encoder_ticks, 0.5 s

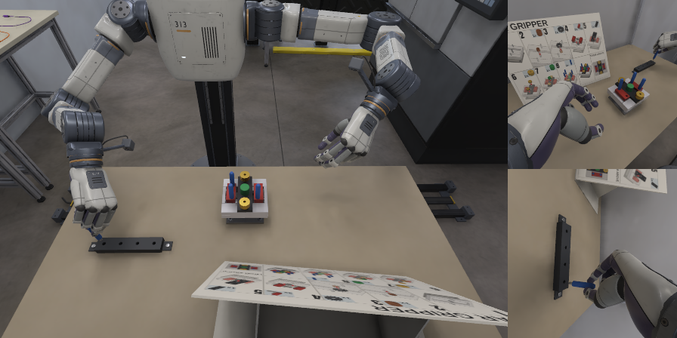R joints 53 33 -45 96 31 -70 -17, 687 -194 87, 44 -41 -80, 67 74 0, 0, tips 15 34 124, 16 56 125, 7 44 68, -9 40 60, -21 40 54. L joints 88 80 -86 97 123 -53 4, 529 334 165, -15 -56 -82, -97 25 0, 32, tips 15 -23 124, 24 -71 125, 6 -71 125, -10 -40 66, -21 -39 59. Torso joints 628. Camera 980 152 607, -67 2 -74, 2 100 1
2646,2420,1536,3137,2398,1249,1857,0,15,34,124,16,56,125,7,44,68,-9,40,60,-21,40,54,3049,2958,1066,3154,3444,1443,2092,32,15,-23,124,24,-71,125,6,-71,125,-10,-40,66,-21,-39,59,628

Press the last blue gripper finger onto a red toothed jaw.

2743,2385,1544,3185,2548,1178,1750,0,17,47,119,18,43,121,7,44,63,-10,41,56,-21,42,51,3049,2958,1066,3154,3444,1443,2092,32,15,-23,124,24,-71,125,6,-71,125,-10,-40,66,-21,-39,59,628
